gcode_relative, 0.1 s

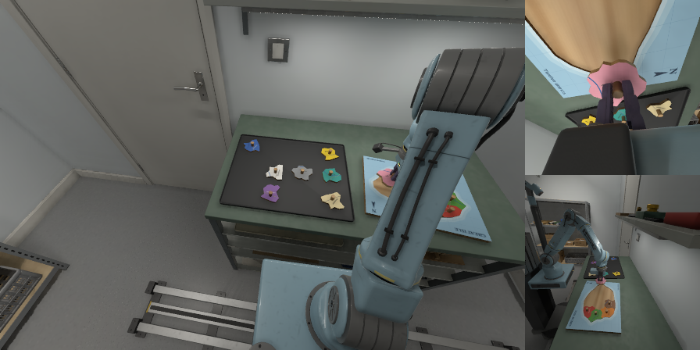R 495 -211 92, -1 0 -100, -99 13 1, 13. Base. Camera 14 195 637, 61 8 -79, 13 -99 0

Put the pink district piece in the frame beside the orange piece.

G91 G1 X-2.0 Y-23.5 Z-0.2 A0.1 B0.1 C-5.2 S0.5
